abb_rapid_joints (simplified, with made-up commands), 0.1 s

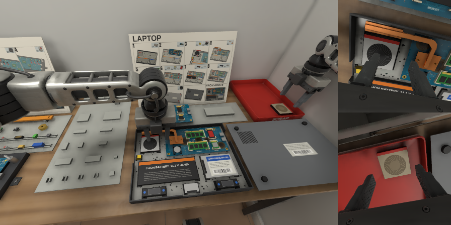R joints 76 51 -60 32 70 -92 68, 509 -563 74, 0 0 -100, -100 -1 0, 70. L joints 84 17 -93 101 -97 87 -95, 383 5 56, 0 0 -100, 0 -100 0, 51. Torso joints 366. Base. Head -6 46. Camera 120 -8 441, 69 -7 -72, -10 -100 0
T_ROB_R: MoveAbsJ [75.8,50.7,-60.5,32.1,69.7,-92.2,68.4], v10, fine, tool0;
T_ROB_R: g_MoveTo 70.1;
T_ROB_L: MoveAbsJ [83.5,16.7,-93.2,101.4,-97.2,86.6,-95.0], v10, fine, tool0;
T_ROB_L: g_MoveTo 51.1;
Set_torso [366.2];
Set_base [0.0,0.0,0.0];
Set_head [-5.6,45.8];

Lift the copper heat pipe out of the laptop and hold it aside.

T_ROB_R: MoveAbsJ [75.8,50.8,-60.5,32.2,69.7,-92.2,68.4], v10, fine, tool0;
T_ROB_L: MoveAbsJ [83.3,8.3,-92.9,93.8,-97.1,86.8,-94.3], v400, fine, tool0;
Set_base [-0.1,0.0,0.0];
Set_head [-5.5,45.7];
